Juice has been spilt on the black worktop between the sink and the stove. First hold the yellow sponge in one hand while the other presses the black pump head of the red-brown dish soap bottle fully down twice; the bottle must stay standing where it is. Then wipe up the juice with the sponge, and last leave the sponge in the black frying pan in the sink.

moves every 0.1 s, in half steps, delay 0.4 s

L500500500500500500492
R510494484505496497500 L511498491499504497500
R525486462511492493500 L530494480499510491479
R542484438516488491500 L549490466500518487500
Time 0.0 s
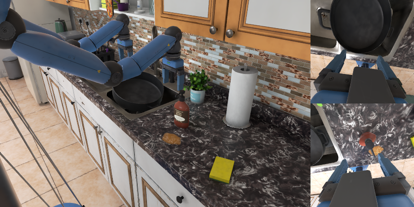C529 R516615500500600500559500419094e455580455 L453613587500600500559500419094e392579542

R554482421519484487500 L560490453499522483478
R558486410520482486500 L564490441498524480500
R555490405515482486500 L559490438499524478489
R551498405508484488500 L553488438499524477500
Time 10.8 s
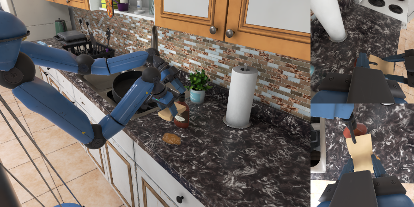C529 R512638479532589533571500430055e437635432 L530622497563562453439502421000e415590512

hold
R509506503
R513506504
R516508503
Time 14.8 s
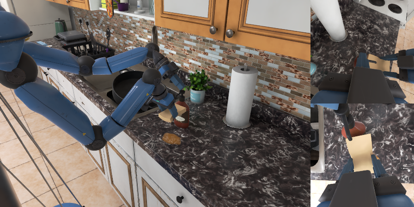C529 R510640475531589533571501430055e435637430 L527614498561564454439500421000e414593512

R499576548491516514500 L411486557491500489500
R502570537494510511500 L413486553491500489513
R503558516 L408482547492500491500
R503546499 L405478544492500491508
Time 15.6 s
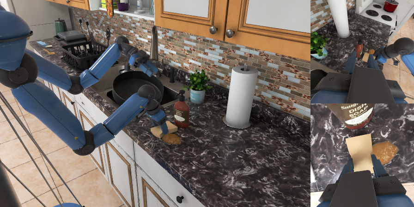C529 R502667481526594521561501420056e424642430 L490604520571549449440502420046e390622524

R541508446 L410476542495496490500
R539506446 L409476539497496491508
R537506445 L405474538496496492500
R537506447 L405472538498494493509
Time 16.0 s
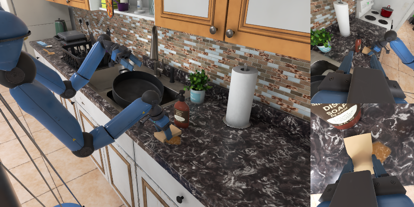C529 R509668473526594521561501420056e427641427 L469599530575542448442503419063e377630528

R525506449 L405472538499492491500
R508506456 L405474538501492492509
R488506485 L406474536502490494500
R472506520 L406472534502486494505
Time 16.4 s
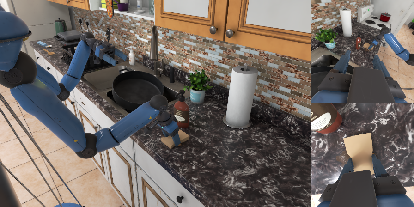C529 R517668462526594522561501421056e431640424 L448593538580536451446505416080e366634532

R463506542 L419478528502488494500
R458506549 L437484523501492496500
R459504552 L465490516501496498500
R461504552
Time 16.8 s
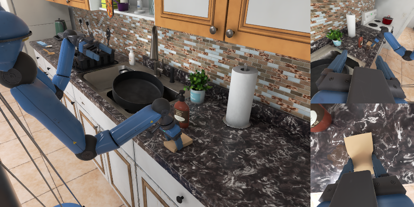C529 R516668459527594521560501420056e429641423 L427587545585532459454509412094e355637536

R464504551 L502500501
R463504549
R463504547
R467504542
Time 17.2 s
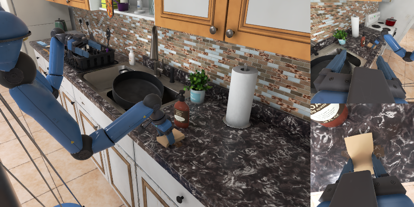C529 R508668469527594520560500420056e426642425 L418585549588531463458510410094e350637537

R478504528 L499500502500498500500
R489504513
hold
hold
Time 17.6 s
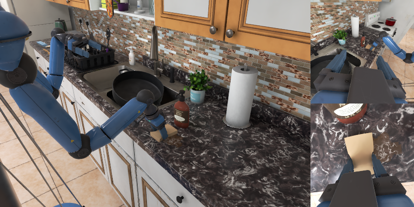C529 R500668479527594520560500420056e422643428 L418585548588531463458510410094e350637537

hold
hold
hold
L501500503
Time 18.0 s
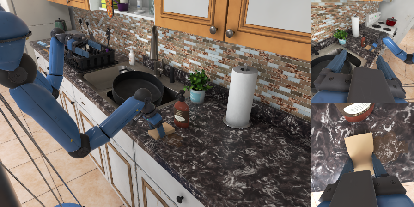C529 R499668481527594520560500420056e421643428 L418585548588531463459510410094e350637537

hold
hold
R491478508
R482450517
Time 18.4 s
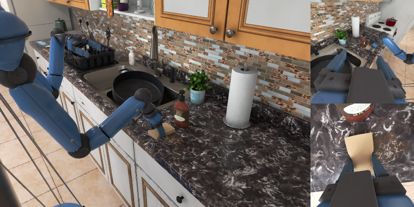C529 R499668481527594520560500420056e421643428 L418585549588531463459510410094e350637537

R470434534502498501500
R459434554506494500500
R452456575510490501500
R451482589513486504500 L500500500
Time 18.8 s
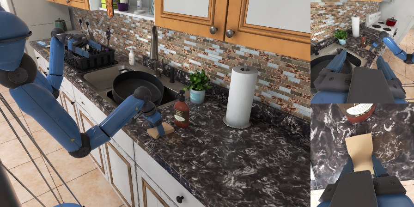C529 R497663483526594520560500420055e422642430 L418585549588531463459510410094e350637537

R457494597513484504500
R462494601514482503500
R465494604514482503500
R467496603513484504500
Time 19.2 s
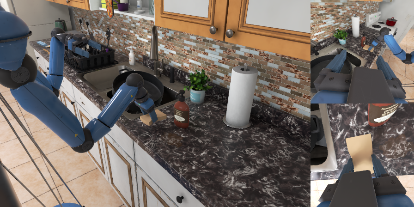C529 R487653498523593528566506425055e422641436 L418585549588531463459510410094e350637537

R471494604513486504500
R473494605514486503500
R474496603512486502500
R474496603512488502500
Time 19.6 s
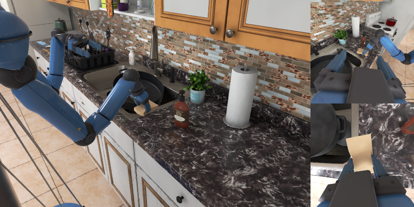C529 R479652521517590540574515435055e423637444 L419585549588531463459510410094e351637537

R474494603512488502500
R474494603510490501500
R474494603510492501500
R472496602510492501500
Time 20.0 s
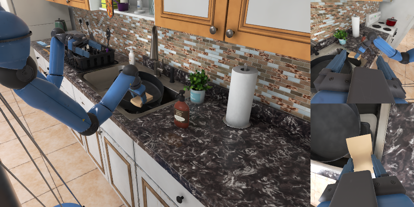C529 R472652544510587549580522444055e425632454 L418585549588531463459510410094e350637537

R469504597508492501500
R470520589508494501500
R473552567
R477580543503498499500
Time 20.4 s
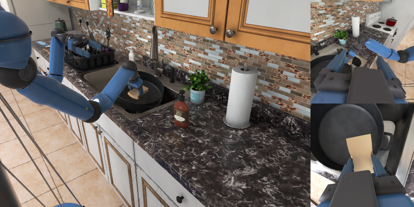C529 R466651567505583555583527452055e425623467 L418585549588531463459510410094e350637537

R482586528
R487578521
R491562514
R493546508
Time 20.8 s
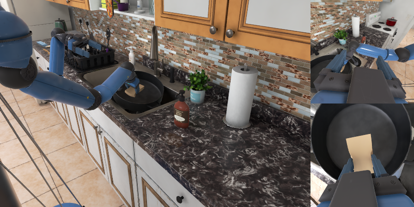C529 R459661582503581558585529456055e424615475 L418585549588531463459510410094e350637537

R497524503
hold
hold
R501502498
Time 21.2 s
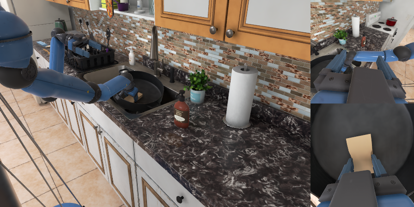C529 R457675586503581558585529456055e424609480 L419585549588531463459510410094e350637537

R500502500500500500533
hold
hold
hold
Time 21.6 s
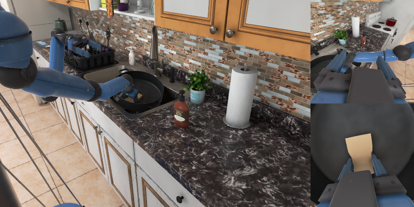C529 R456676586503581559585528456055e424609480 L418585549588531463459510410094e350637537

hold
hold
hold
hold
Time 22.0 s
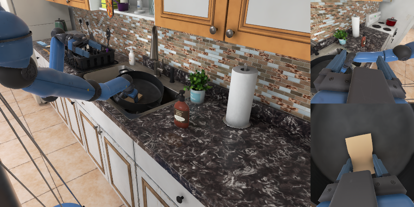C529 R456676586503581559585528456067e424608480 L418585549588531463459510410094e350637537

R501496498
R504478493
R508456488
R508434482
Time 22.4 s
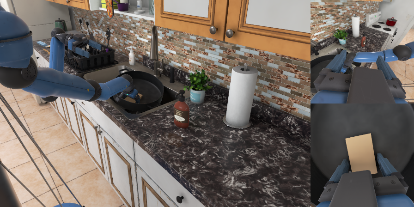C529 R456676586503581558585528456088e424608480 L418585549588531463459510410094e350637537

R506422477500500500503
R496418469
R484420465500500500504
R476424465
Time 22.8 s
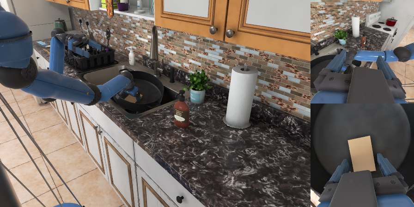C529 R458668584503581559585528456088e424614476 L419585549588531463459510410094e350637537

R469430466
R474446472
R482464479
R491480490
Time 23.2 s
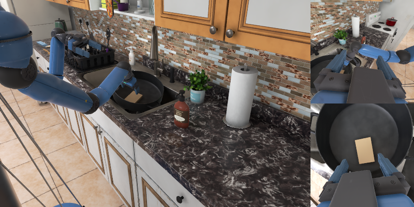C529 R455650576504581559585528456092e421621471 L418585549588531463459510410094e350637537

hold
hold
hold
hold
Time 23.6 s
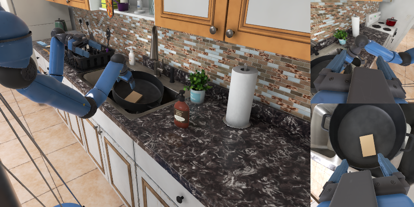C529 R451641571504581559585528456092e420623469 L418585549588531463459510410094e350637537

R496498499
R494496498
R492496497
hold
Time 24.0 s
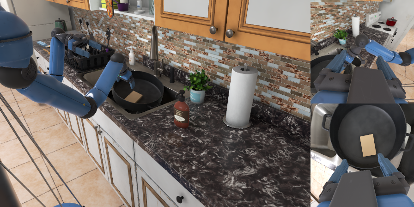C529 R451641572503581559585528456092e420623469 L418585549588531463459510410094e350637537

hold
hold
R500498500
hold
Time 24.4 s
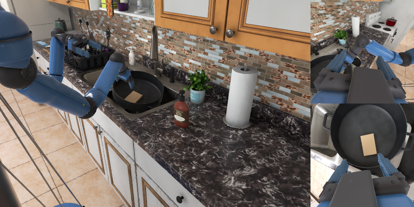C529 R450641571503581559585528456092e419623469 L418585549588531463459510410094e350637537

hold
hold
hold
hold
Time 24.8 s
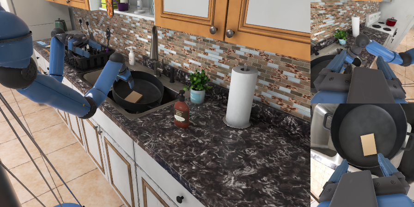C529 R450641571503581559585528456092e419623469 L418585549588531463459510410094e350637537

hold
hold
hold
hold
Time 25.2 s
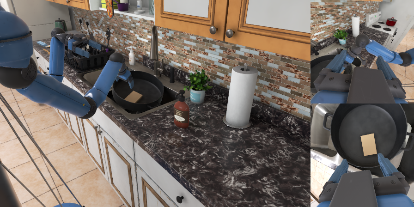C529 R450641571503581559585528456092e419623469 L418585549588531463459510410094e350637537

hold
hold
hold
hold
